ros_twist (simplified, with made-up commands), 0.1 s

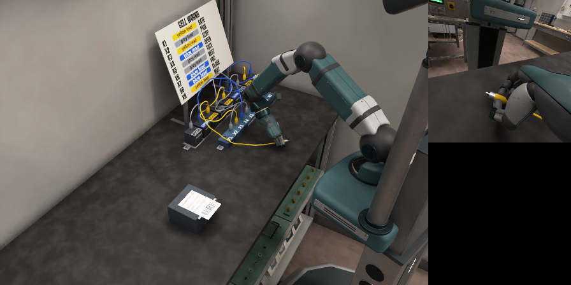R 452 -57 8, -27 -38 -88, -82 58 0, 1, tips 18 34 106, 19 57 107, 6 44 69. Base. Camera -303 957 1027, 59 -51 -63, -66 -76 0

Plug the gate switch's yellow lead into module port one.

twist: {linear: {x: -0.001, y: 0.001, z: 0.121}, angular: {x: 0.00, y: 0.00, z: 0.00}}
gripper: {position: 0.000}
thumb: {thumb_x: -0.001, thumb_y: -0.040, thumb_z: 0.021}
index: {index_x: -0.002, index_y: 0.030, index_z: 0.022}
middle: {middle_x: 0.000, middle_y: 0.000, middle_z: 0.000}
cmd_vel: {linear: {x: 0.000, y: 0.000}, angular: {z: 0.00}}
